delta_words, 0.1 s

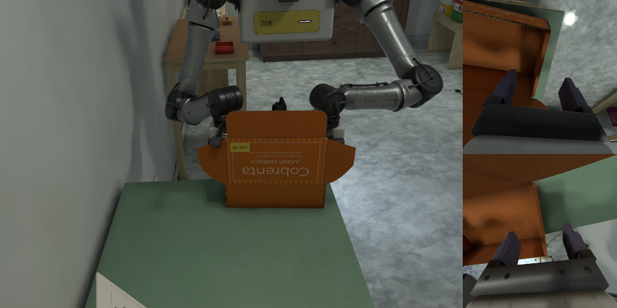R -37 667 1052, -1 99 -11, -100 -1 6, 75. L 233 669 1037, -1 99 -11, 100 0 -6, 76. Base. Camera 783, -2 53 85, 100 4 0

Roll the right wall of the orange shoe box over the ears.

R up 36 away 24 tipnear 10 ccw 1 tipleft 1 open 19 L right 5 up 37 away 22 tipnear 10 tipleft 1 open 18 B500500500
